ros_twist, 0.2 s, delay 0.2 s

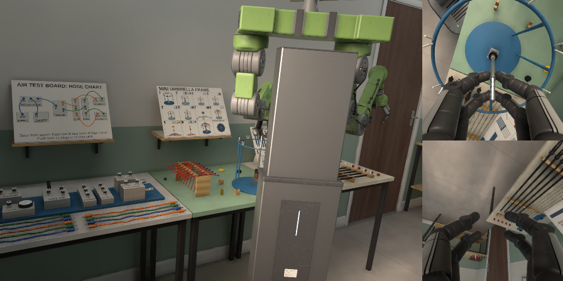R 429 -519 438, 35 -31 -88, 53 84 -9, 39, tips 18 -28 147, 18 27 146, -18 27 146, -18 -27 146. L 530 30 288, 0 -1 -100, 59 81 0, 4, tips 19 10 146, 18 -10 146, -18 -6 145, -18 5 145. Base. Camera -1236 337 639, 98 -1 -22, 0 -100 7

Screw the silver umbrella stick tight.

right_twist: {linear: {x: 0.000, y: 0.000, z: 0.000}, angular: {x: 0.00, y: 0.00, z: 0.00}}
right_gripper: {position: 0.039}
right_thumb: {thumb_x: 0.000, thumb_y: 0.000, thumb_z: 0.000}
right_index: {index_x: 0.000, index_y: 0.000, index_z: 0.000}
right_middle: {middle_x: 0.000, middle_y: 0.000, middle_z: 0.000}
right_ring: {ring_x: 0.000, ring_y: 0.000, ring_z: 0.000}
left_twist: {linear: {x: -0.039, y: -0.007, z: 0.000}, angular: {x: -0.03, y: -0.03, z: -2.24}}
left_gripper: {position: 0.000}
left_thumb: {thumb_x: 0.000, thumb_y: 0.000, thumb_z: 0.000}
left_index: {index_x: 0.000, index_y: 0.000, index_z: 0.000}
left_middle: {middle_x: 0.000, middle_y: 0.000, middle_z: 0.000}
left_ring: {ring_x: 0.000, ring_y: 0.000, ring_z: 0.000}
cmd_vel: {linear: {x: 0.000, y: 0.000}, angular: {z: 0.00}}
